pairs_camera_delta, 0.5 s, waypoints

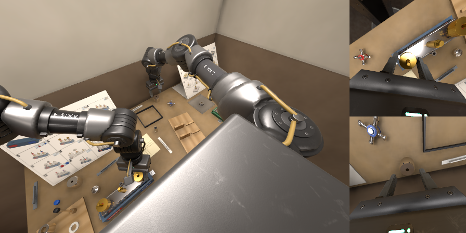R -139 -170 849, -9 52 85, -76 51 -39, 61. L -151 251 488, -2 83 56, -100 -6 5, 50. Base. Camera 643, 0 -61 -79

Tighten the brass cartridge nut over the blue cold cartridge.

R: position x=+0 y=+0 z=+0 | L: position x=+0 y=-1 z=+1 rotation rx=+6.5 ry=+0.5 rz=-0.4 | base forward=+0 left=+0 turn_left=+0.0
